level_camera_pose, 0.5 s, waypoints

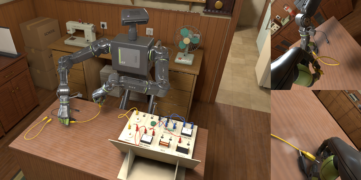R -436 1049 1080, 0 100 1, 9 1 -100, 12, tips 17 28 106, 17 66 108, 6 43 74, -10 40 66, -21 39 60. L -214 889 1102, 1 100 0, 98 -1 -18, 0, tips 12 -38 123, 20 -58 125, 7 -45 63, -10 -43 56, -22 -42 51. Base. Camera 1827, 1 58 82, 100 -1 0
R391762520500600501509501400012t500500500i500500500m500500500r500500500l500500500 L446722525501600500598499482000t500500500i500500500m500500500r500500500l500500500 B500500500

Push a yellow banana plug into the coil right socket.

R394763520500600501509501400002t500505500i501491500m500500499 Lt506480492i499521490l501501501
